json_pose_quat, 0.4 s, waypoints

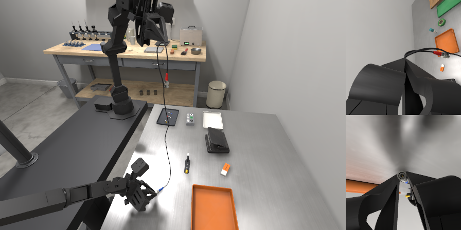R 436 -29 867, 57 41 -71, -74 62 -24, 13. L 454 148 1368, 73 -56 -40, -35 21 -91, 0. Camera 576 -293 1478, -18 76 -63, 98 22 -1
{"right": {"position": [0.436, -0.029, 0.867], "rotation": [0.377, -0.431, 0.818, 0.050], "gripper": 0.013}, "left": {"position": [0.454, 0.148, 1.368], "rotation": [0.230, -0.388, 0.742, -0.496], "gripper": 0.000}}

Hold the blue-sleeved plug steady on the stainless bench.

{"right": {"position": [0.429, -0.043, 0.867], "rotation": [0.391, -0.409, 0.824, 0.030], "gripper": 0.003}, "left": {"position": [0.460, 0.137, 1.401], "rotation": [0.252, -0.363, 0.699, -0.562]}}
